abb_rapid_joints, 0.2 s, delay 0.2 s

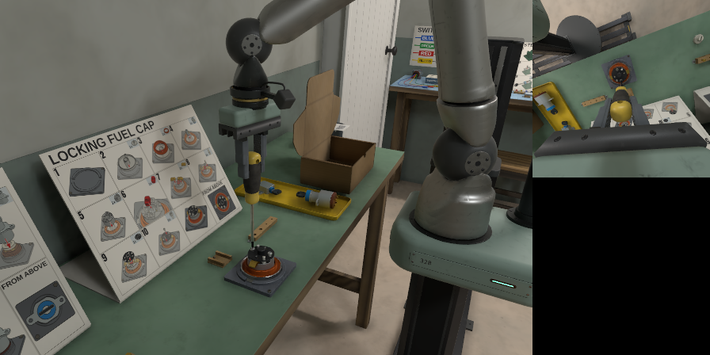R joints 58 10 6 112 0 59 52, 302 -336 1028, 0 1 -100, 97 -24 0, 31. Torso joints 487. Base. Camera 915 37 1327, -80 -44 -40, -49 87 1
MoveAbsJ [57.8,9.6,5.9,111.6,-0.3,59.3,52.4], vmax, fine, tool0;
g_MoveTo 31.0;
Set_torso [487.1];
Set_base [0.0,0.0,0.0];

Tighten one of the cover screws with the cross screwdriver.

MoveAbsJ [62.3,10.1,11.3,111.1,-2.2,59.9,1.7], vmax, fine, tool0;
g_MoveTo 0.1;
Set_base [0.1,0.0,0.0];
